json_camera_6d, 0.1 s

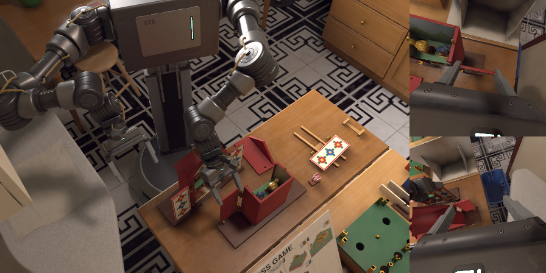R -204 99 1127, 42 87 24, -81 48 -33, 110. L 80 188 1213, 36 84 40, -79 51 -35, 74. Base. Camera 1314, -1 -58 -82
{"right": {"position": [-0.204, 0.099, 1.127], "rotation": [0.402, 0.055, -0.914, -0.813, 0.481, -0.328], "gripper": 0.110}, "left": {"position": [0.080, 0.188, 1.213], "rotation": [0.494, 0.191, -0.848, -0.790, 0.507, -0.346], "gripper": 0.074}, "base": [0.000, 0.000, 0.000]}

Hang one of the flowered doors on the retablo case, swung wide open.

{"right": {"position": [-0.204, 0.099, 1.127], "rotation": [0.402, 0.055, -0.914, -0.813, 0.481, -0.328], "gripper": 0.110}, "left": {"position": [0.080, 0.190, 1.217], "rotation": [0.491, 0.191, -0.850, -0.790, 0.509, -0.342], "gripper": 0.065}, "base": [0.000, 0.000, 0.000]}
